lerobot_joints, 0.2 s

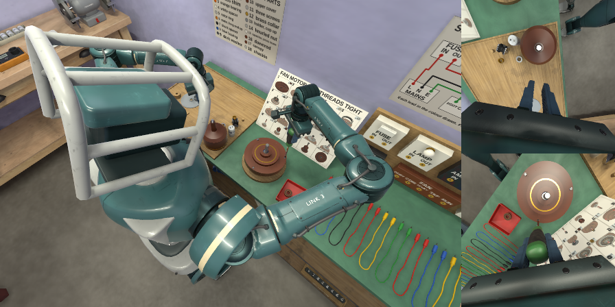R joints 102 29 -104 90 -79 83 -90, 495 -116 241, 0 0 -100, 51 86 0, 29. L joints 107 65 -108 116 -85 84 -64, 403 285 232, 0 0 -100, -91 41 0, 17. Torso joints 454. Base. Camera -10 -288 928, 36 37 -85, 67 -74 -3
{"right_j1.pos": 102.4, "right_j2.pos": 28.7, "right_j3.pos": -103.7, "right_j4.pos": 89.8, "right_j5.pos": -79.1, "right_j6.pos": 82.7, "right_j7.pos": -90.1, "right_grip.pos": 26, "left_j1.pos": 107.3, "left_j2.pos": 64.5, "left_j3.pos": -108.4, "left_j4.pos": 115.9, "left_j5.pos": -84.7, "left_j6.pos": 84.4, "left_j7.pos": -64.3, "left_grip.pos": 15, "t1.pos": 453.6, "forward.pos": 0.0, "left.pos": 0.0, "turn_left.pos": 0.0}

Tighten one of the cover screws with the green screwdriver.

{"right_j1.pos": 103.9, "right_j2.pos": 28.2, "right_j3.pos": -106.0, "right_j4.pos": 89.7, "right_j5.pos": -77.5, "right_j6.pos": 81.1, "right_j7.pos": -63.3, "right_grip.pos": 0, "left_j1.pos": 107.5, "left_j2.pos": 64.5, "left_j3.pos": -108.3, "left_j4.pos": 115.8, "left_j5.pos": -84.5, "left_j6.pos": 84.7, "left_j7.pos": -64.3, "left_grip.pos": 15, "t1.pos": 451.5, "forward.pos": 0.0, "left.pos": 0.0, "turn_left.pos": 0.0}
